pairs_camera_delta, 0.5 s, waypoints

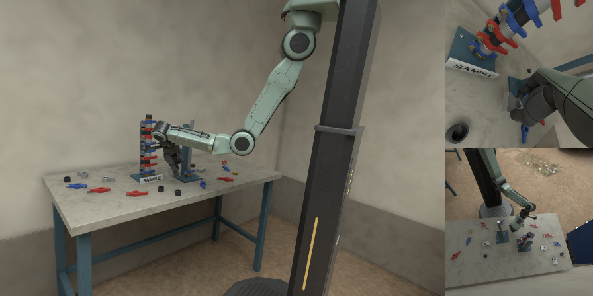R -226 113 1230, 26 93 28, -9 -27 96, 14, tips 20 34 148, 20 80 150, 8 54 75, -14 51 67. Base. Camera 1205, 9 -97 -21

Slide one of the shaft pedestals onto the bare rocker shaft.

position x=-42 y=+43 z=-10 rotation rx=-3.2 ry=+5.2 rz=-0.3 grip=-14 thumb thumb_x=+2 thumb_y=+27 thumb_z=-9 index index_x=+4 index_y=-26 index_z=-9 middle middle_x=+0 middle_y=-1 middle_z=+1 ring ring_x=+0 ring_y=-1 ring_z=+1
